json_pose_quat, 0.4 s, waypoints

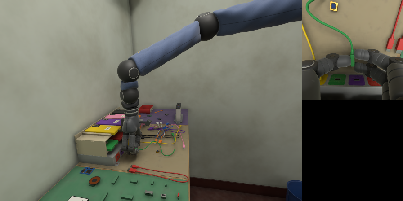R 877 18 824, 1 -1 -100, -23 97 -1, 2, tips 0 -13 158, 15 11 160, -15 12 160. Base. Camera 495 499 1200, 49 -84 -23, -87 -49 -5
{"arm": {"position": [0.877, 0.018, 0.824], "rotation": [0.003, -0.115, 0.993, -0.005], "gripper": 0.002, "thumb": [0.000, -0.013, 0.158], "index": [0.015, 0.011, 0.160], "middle": [-0.015, 0.012, 0.160]}, "base": [0.000, 0.000, 0.000]}

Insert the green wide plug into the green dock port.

{"arm": {"position": [0.883, 0.017, 0.806], "rotation": [-0.003, -0.104, 0.995, -0.009], "gripper": 0.003, "thumb": [0.000, -0.015, 0.158], "index": [0.015, 0.012, 0.160], "middle": [-0.015, 0.013, 0.160]}}
